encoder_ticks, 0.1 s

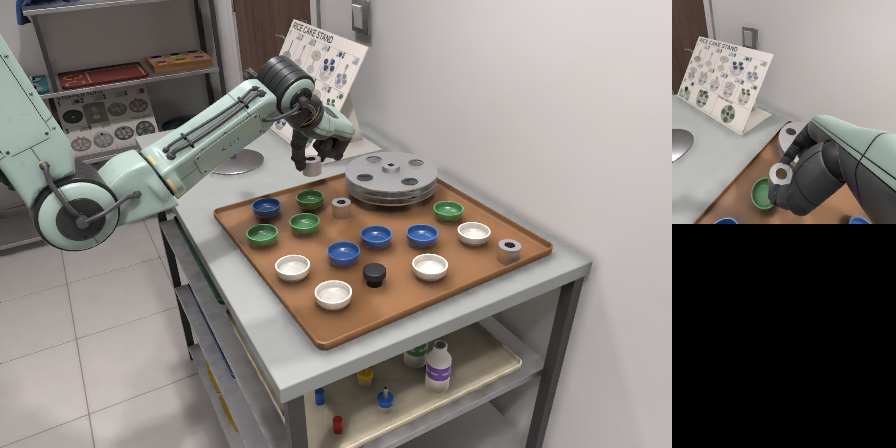R joints 12 8 105 25 -74 4, 632 17 124, 7 42 -91, 99 -10 3, 17, tips 20 30 149, 20 80 150, 8 53 77, -13 51 68. Torso joints 760. Base. Camera -34 -709 562, 61 61 -51, 69 -72 -3
2179,2134,3240,2327,1205,2088,17,20,30,149,20,80,150,8,53,77,-13,51,68,760,0,0,2048

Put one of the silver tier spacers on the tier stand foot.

2103,2140,3256,2280,1213,2164,2,21,42,146,22,69,147,8,54,76,-14,52,68,760,0,0,2048
